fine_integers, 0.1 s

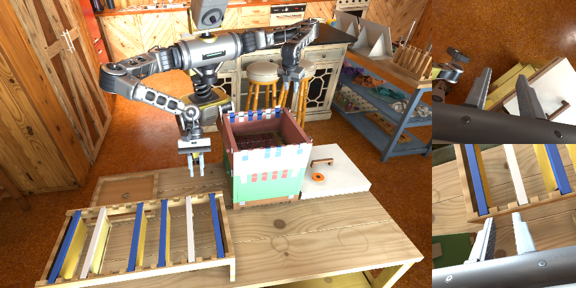R 525 -289 227, 50 -21 -84, -38 -93 0, 25. L 304 310 305, -12 33 -94, 94 35 0, 36. Base. Camera 1100 -482 821, -71 34 -62, 46 89 -4
52484,-28904,22659,28556,-5600,8469,2466,30366,30952,30508,-16114,-23303,-2964,3599,0,0,0

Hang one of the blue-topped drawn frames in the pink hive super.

57024,-28538,20458,28652,-5359,8525,2466,31938,34850,27909,-16140,-23327,-2998,3599,-1,-3,-1
